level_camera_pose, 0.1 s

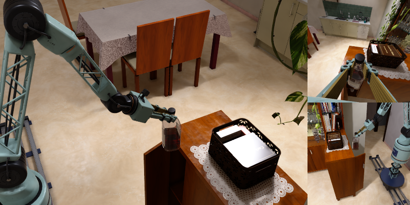R 76 1035 1168, 72 59 37, 46 1 -89, 29. Camera 2344, 0 63 77, 100 0 0
R519759542572559537546501411029

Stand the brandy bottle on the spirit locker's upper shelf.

R516767537570560538548500412000
